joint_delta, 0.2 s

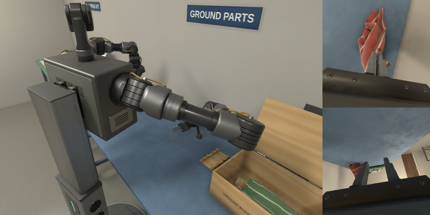R joints 54 68 -77 123 -41 10 50, 387 -218 163, 4 76 -65, -100 5 0, 38. L joints 95 33 -103 74 -74 -12 24, 674 344 214, 30 15 -94, 92 -31 24, 3. Torso joints 864. Base. Camera -370 -711 803, 68 54 -49, 62 -79 -1

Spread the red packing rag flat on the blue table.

R501501501502499500501500 L591505441576488580582497
